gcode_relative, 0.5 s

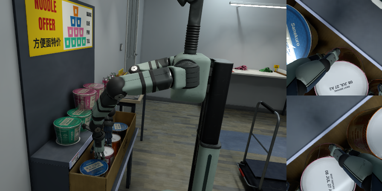R 479 78 139, -2 85 -53, -3 -53 -85, 33, tips 57 74 73, 28 113 88, 5 128 87, -19 116 88. L 479 101 143, -2 -84 -53, 5 -53 84, 34, tips 58 -74 73, 27 -113 89, 5 -128 87, -18 -113 91. Base. Camera 154 1096 773, 11 -95 -29, -99 -13 7

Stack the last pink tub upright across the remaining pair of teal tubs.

T1 G91 G1 X-0.1 Y0.1 Z18.7 A0.0 B0.0 C0.0 S13.6
T1 M100 (thumb) -3.6 2.3 -0.7
T1 M100 (index) -1.0 -3.0 2.4
T1 M100 (middle) 0.0 -5.2 5.4
T1 M100 (ring) 0.4 -0.5 1.1
T2 G91 G1 X-0.2 Y-0.4 Z18.7 A0.0 B0.0 C0.0 S25.0
T2 M100 (thumb) -4.9 -3.2 -1.8
T2 M100 (index) -0.2 3.4 2.7
T2 M100 (middle) 0.0 4.0 3.3
T2 M100 (ring) -0.1 1.4 1.2
